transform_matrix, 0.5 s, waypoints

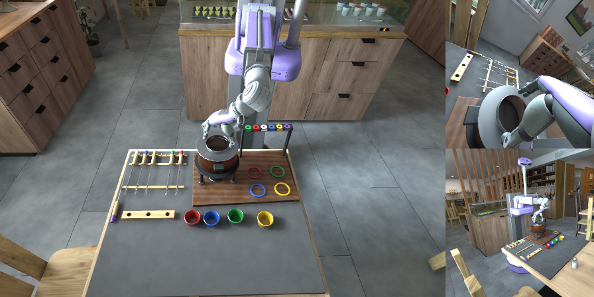R 576 -62 241, 2 0 -100, -26 -97 0, 85, tips 15 -4 122, 24 95 122, 6 99 123, -9 31 78, -18 32 70. Base. Camera 1182 55 841, -68 -11 -72, -19 98 3
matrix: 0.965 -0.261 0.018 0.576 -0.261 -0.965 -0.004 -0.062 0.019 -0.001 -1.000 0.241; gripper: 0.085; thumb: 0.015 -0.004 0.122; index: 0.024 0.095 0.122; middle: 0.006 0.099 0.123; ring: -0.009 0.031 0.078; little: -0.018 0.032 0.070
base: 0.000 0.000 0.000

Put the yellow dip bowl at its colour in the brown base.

matrix: 0.971 -0.239 0.014 0.648 -0.239 -0.971 -0.007 -0.016 0.015 0.003 -1.000 0.243; gripper: 0.070; thumb: 0.015 0.004 0.122; index: 0.024 0.089 0.123; middle: 0.006 0.091 0.123
